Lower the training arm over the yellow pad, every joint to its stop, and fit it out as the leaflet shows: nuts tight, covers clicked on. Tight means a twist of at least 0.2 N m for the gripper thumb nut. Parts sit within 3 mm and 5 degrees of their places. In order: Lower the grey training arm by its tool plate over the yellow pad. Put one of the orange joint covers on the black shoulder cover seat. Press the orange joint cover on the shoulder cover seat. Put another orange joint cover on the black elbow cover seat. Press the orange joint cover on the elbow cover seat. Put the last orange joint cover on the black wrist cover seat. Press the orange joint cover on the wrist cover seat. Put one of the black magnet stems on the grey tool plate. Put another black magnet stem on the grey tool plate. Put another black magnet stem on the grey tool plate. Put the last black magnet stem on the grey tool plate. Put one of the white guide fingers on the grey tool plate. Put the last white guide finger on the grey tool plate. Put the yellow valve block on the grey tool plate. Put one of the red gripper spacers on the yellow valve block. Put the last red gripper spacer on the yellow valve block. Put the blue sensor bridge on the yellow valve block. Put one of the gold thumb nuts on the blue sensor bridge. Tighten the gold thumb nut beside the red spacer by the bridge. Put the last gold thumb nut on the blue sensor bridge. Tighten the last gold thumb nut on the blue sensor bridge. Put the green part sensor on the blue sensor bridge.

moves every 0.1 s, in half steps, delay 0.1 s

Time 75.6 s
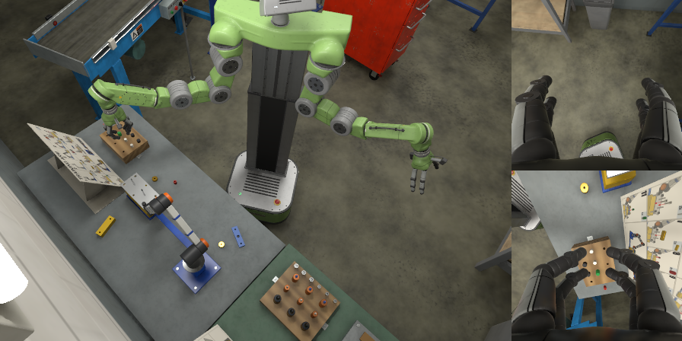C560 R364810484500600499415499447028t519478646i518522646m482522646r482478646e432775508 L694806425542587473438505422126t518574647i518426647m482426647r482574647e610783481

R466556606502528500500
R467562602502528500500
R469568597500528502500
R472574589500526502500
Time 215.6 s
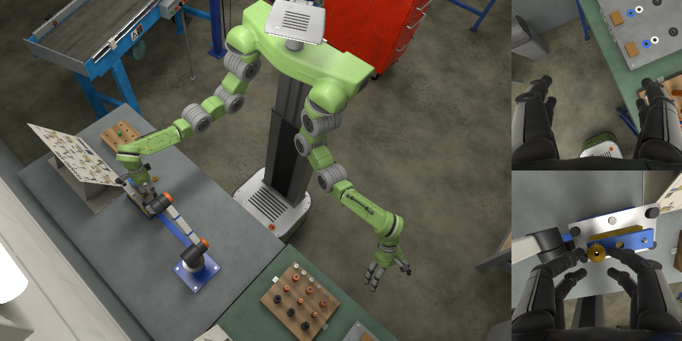C560 R396824421500600500435500576034t518475647i518525647m482524647r482476647e454772473 L633806322523587456407505463126t518574647i518426647m482426647r482574647e588785412

R493498509500448500500
R498500504500482500500
hold
hold
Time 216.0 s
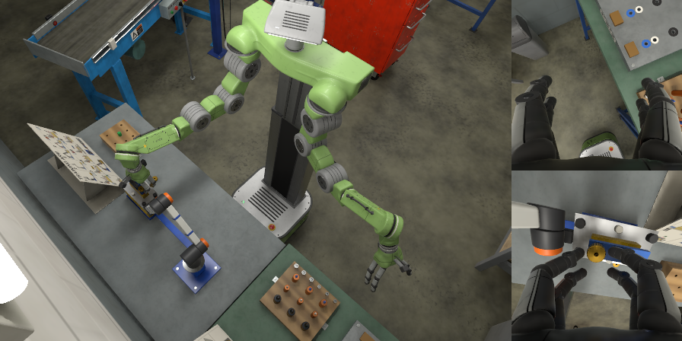C560 R395824422500600500414500551034t518475647i518525647m482524647r482476647e453769473 L633806322523587455407505463126t518574647i518426647m482426647r482574647e588785412

R498498504500488500500t500504500i500497500m500497500r500503500
R499498506500478500500t500509500i500492500m500491500r500509500
R498498504500484500500t500512500i500488500m500489500r500511500
Rt500504498i500494498m500493498r500506498
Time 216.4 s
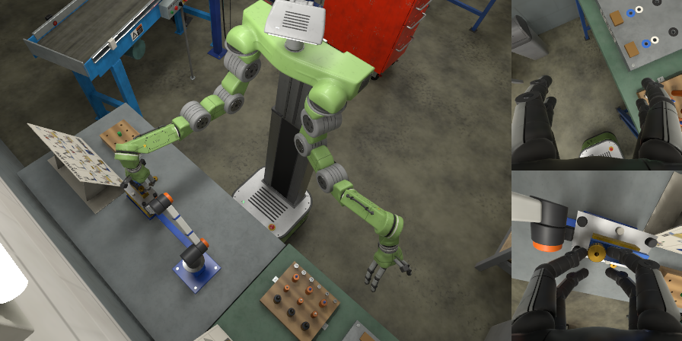C560 R395824423500600500409500542024t518480647i518521647m482519647r482481647e453769473 L633806322523587455407505463126t518574647i518426647m482426647r482574647e588785412

Rt500508496i500488495m500490495r500510495
R500500504500508500500t500513493i500481491m500485492r500515492
R506498499500546500500i500481492r500513494e502500498 Le500502498
R512498495500588500500t501515495i500480493m500491497r500509497
